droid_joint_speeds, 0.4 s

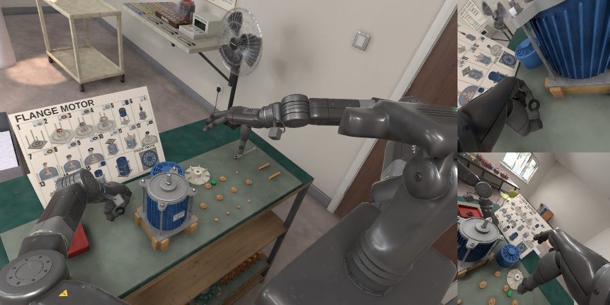R joints 124 64 -117 122 68 -37 44, 480 -180 1144, 30 17 -94, 82 47 34, 96, tips 15 -12 123, 24 106 124, 6 106 125, -10 40 66, -22 39 60. L joints 77 27 -93 59 112 -48 -39, 586 100 891, -9 -5 -99, -50 87 0, 12, tips 17 -27 107, 18 -65 108, 6 -44 65, -9 -41 57, -21 -40 53. Torso joints 350. Base. Camera -4 337 1664, 52 -59 -62, -64 -75 17

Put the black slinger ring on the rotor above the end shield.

[-0.15, -0.19, -0.15, -0.23, -0.15, 0.08, 0.16, 0.20, -0.001, 0.031, 0.003, 0.000, -0.044, 0.004, 0.000, -0.034, 0.000, 0.000, 0.000, 0.000, 0.000, 0.000, 0.000, 0.11, 0.07, -0.07, 0.20, -0.08, 0.05, 0.28, 1.00, 0.000, 0.000, 0.000, 0.000, 0.000, 0.000, 0.000, -0.003, -0.004, -0.002, -0.002, -0.001, 0.000, 0.000, 0.000, -0.002, 0.000, 0.000, 0.000]
